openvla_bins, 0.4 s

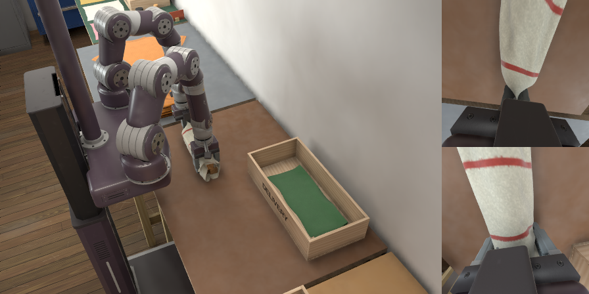R -52 72 1582, 7 75 66, 93 -29 23, 69. L -140 -76 1739, 7 75 66, -93 29 -23, 8. Base. Camera 1923, -6 -75 -66

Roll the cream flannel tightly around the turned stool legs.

142 138 98 128 128 128 179 142 136 96 128 127 129 17 128 128 128
